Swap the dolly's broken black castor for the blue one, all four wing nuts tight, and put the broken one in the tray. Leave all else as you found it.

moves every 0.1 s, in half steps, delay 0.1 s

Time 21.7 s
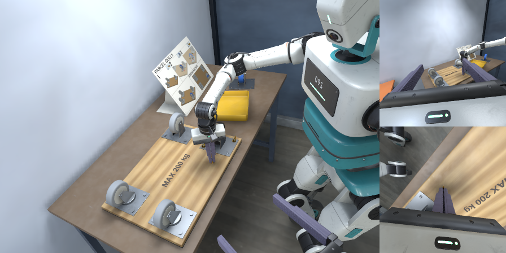C539 R491721455500600500400500491002e529646520 L510623325446507584584497554128e608649299

hold
R500500500500500500514
hold
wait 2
R500498500
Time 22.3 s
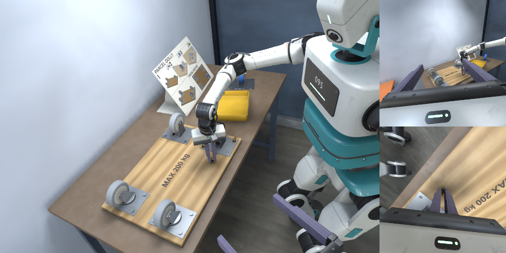C539 R491721455500600500400500491016e529647520 L510623325446507584584497554128e608649299

R500484500
R497472505500502500500
R480472524500518500500
R464478546500534500500
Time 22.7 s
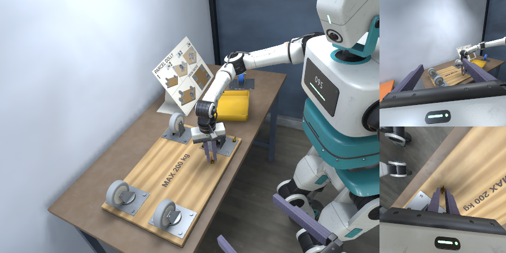C539 R491718456500600500400500491016e529645520 L510623325446507584584497554128e608649299

R453482562498546500500
R454482567500550500500
R476486572500552500500
R500496572500550500500
